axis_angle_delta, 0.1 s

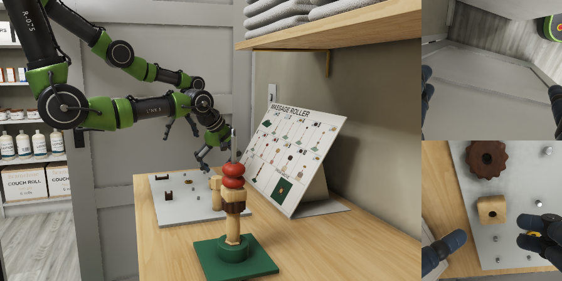R 584 -186 79, 4 20 -98, -98 21 0, 50, tips 0 -34 131, 12 33 133, -12 33 132. L 636 241 107, 0 0 -100, -100 0 0, 126, tips 0 75 145, 12 -74 147, -12 -74 147. Base. Camera 141 -995 378, 45 87 -22, 89 -46 -1

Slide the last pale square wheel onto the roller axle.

right position: 0.0 0.2 -1.6; rotation: 0.23 -0.48 -0.85 0.1; gripper: 5.0; thumb: 0.0 0.0 0.0; index: 0.0 0.0 -0.1; middle: 0.0 0.0 0.0
left position: 0.0 0.0 0.0; rotation: 0.05 -1.00 0.03 0.1
base: 0.0 0.0 0.0
